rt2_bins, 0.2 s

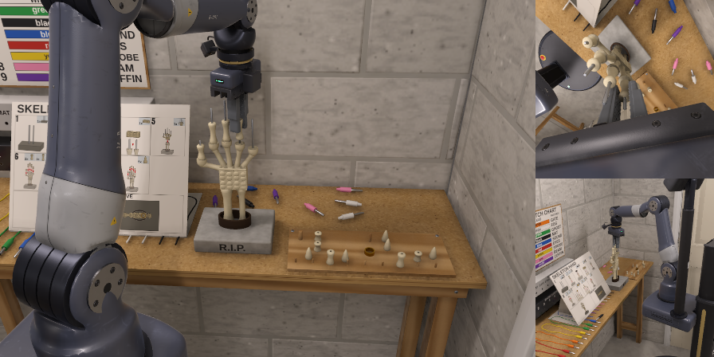R 509 -62 279, 1 0 -100, 98 -20 1, 15. Base. Camera -329 -404 674, 82 28 -50, 31 -95 -1

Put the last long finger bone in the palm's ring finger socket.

0 128 127 122 128 128 128 254 128 128 128
